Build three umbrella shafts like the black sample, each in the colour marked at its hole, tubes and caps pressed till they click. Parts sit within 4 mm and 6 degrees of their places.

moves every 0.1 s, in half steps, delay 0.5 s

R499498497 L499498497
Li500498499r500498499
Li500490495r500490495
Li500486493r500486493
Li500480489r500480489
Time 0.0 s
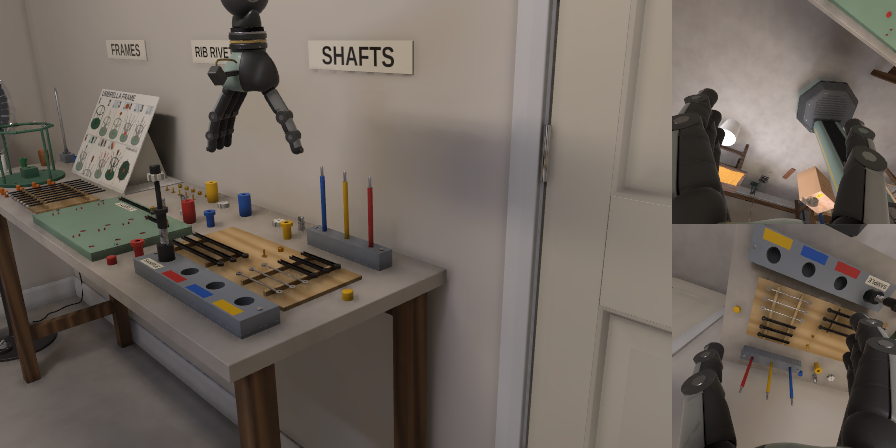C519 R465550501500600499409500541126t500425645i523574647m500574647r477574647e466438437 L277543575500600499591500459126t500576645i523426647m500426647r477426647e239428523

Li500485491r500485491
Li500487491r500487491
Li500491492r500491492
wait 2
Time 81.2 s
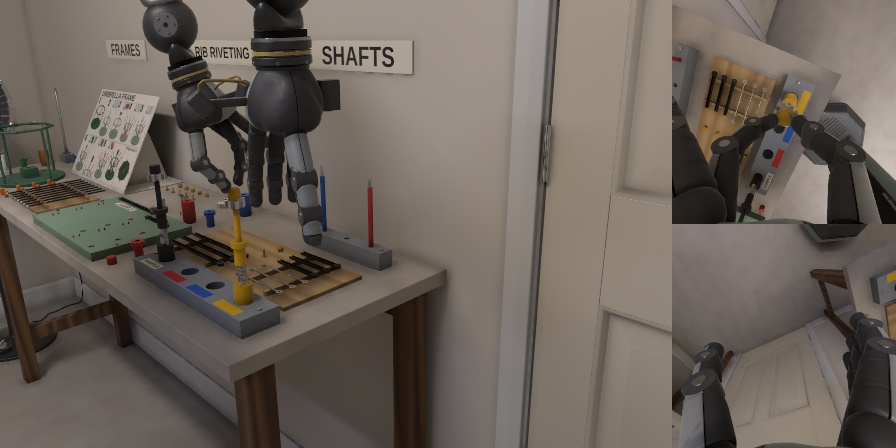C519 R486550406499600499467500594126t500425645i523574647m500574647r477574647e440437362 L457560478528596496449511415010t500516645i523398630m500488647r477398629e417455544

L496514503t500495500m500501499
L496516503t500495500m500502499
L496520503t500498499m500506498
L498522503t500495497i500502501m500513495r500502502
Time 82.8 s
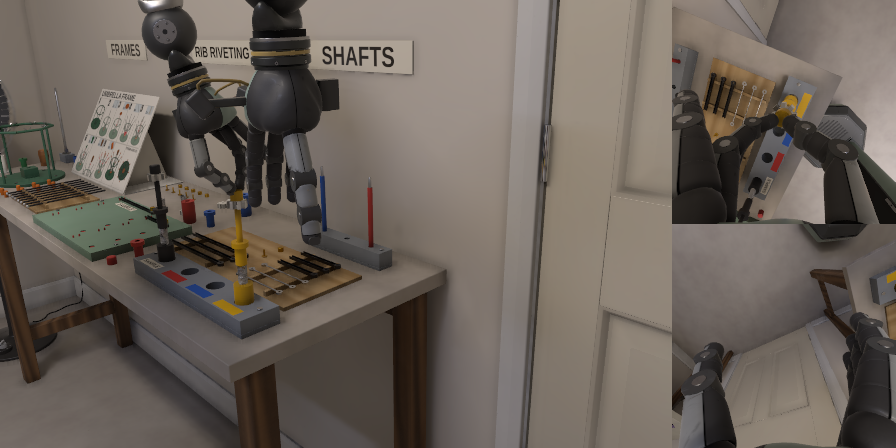C519 R486550406499600499467500594126t500425645i523574647m500574647r477574647e440438362 L457561478530595496450512415003t500508643i523411640m500487647r477412640e417457543

L481466583498488499500t500522502i500491493m500477502r500487491e459476569
L481480604499486497500i500492494r500489492e451484580
L482490607499484497500r500495495e449496579
L484498608498482499500m500497500r500493494e445504579
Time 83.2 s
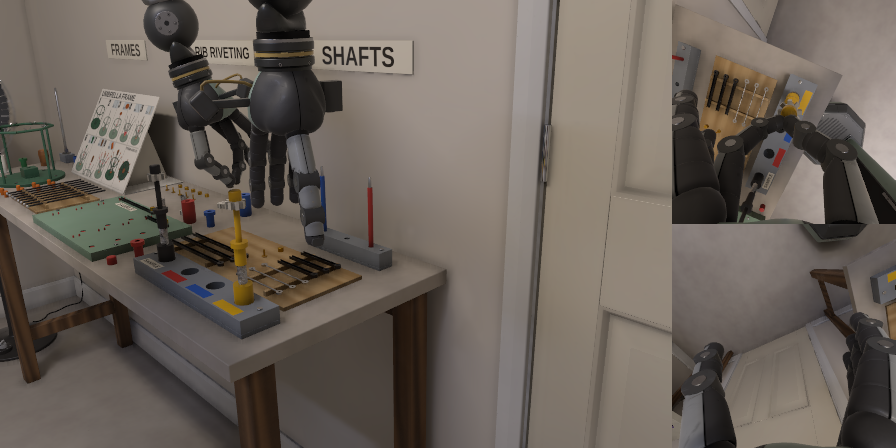C519 R487551406499600499467500594126t500425645i523574647m500574647r477574647e440438362 L457558480528596496450511414000t500508643i523410639m500494645r477417642e416455545

L484502603498482499500r500496496
L481506604499480497500i500498498
L480506606499478497500
L481510604499478497500
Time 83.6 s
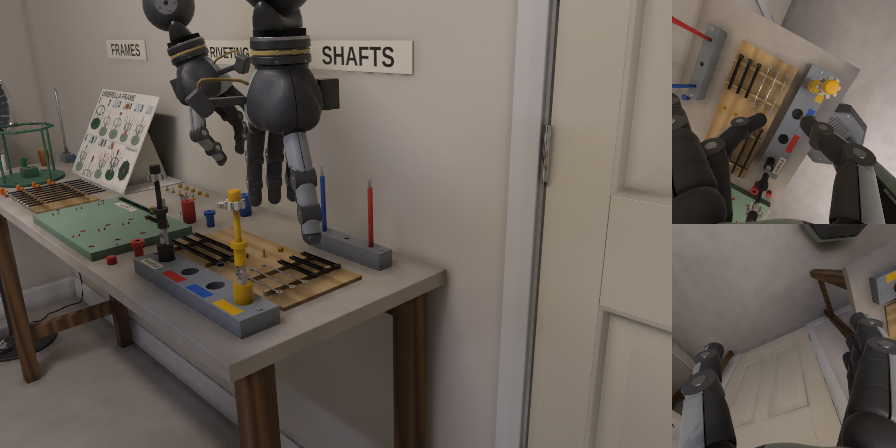C519 R486550406499600499467500594126t500425645i523574647m500574647r477574647e440437362 L454552498530595498459511410037t500528645i523399631m500473647r477402633e408450558

L482512607499478497500e435518555
L483516605499478497500e436520549
L482516602499478497500e433524547
L481520604497476496500e434528541
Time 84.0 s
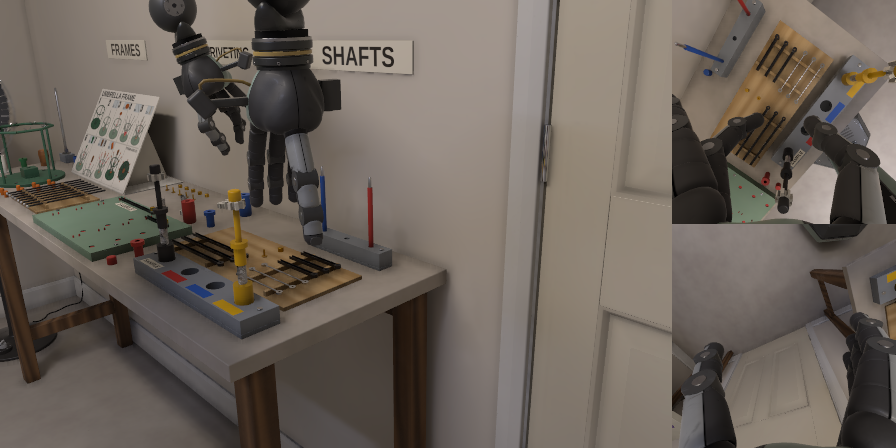C519 R486550406499600499467500594126t500425645i523574647m500574647r477574647e440437361 L450553523531595502475510404041t500531645i523399631m500471647r477398630e391452579

L483520600497476496500
L483522600499476497500
L483524600499476497500e442548530
L485526601499476497500
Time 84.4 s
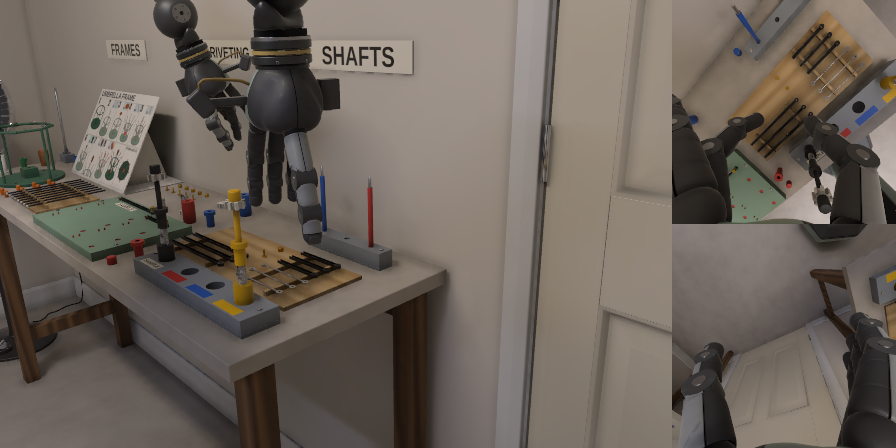C519 R486550406499600499467500594126t500425645i523574647m500574647r477574647e440437362 L447556547532594506491510401041t500531645i523399631m500471647r477398629e376457591

L482532602499478497500
L484534599499478497500
L485536597499478497500
L484538594500480496500
